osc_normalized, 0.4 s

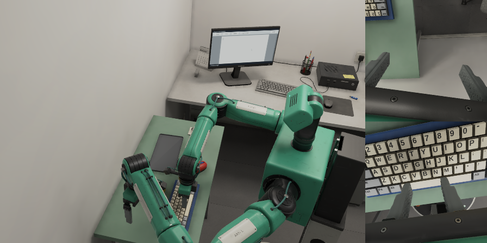R 449 158 78, -1 0 -100, 22 -97 0, 45. L 520 430 273, 0 0 -100, 0 100 0, 110. Base. Camera 34 1175 1317, 32 -74 -59, -90 -43 4

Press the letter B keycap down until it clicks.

[-0.228, 0.004, 0.441, 0.000, 0.000, 0.000, -1.00, 0.000, 0.000, 0.000, 0.000, 0.000, 0.000, -1.00, 0.000, 0.000, 0.000]
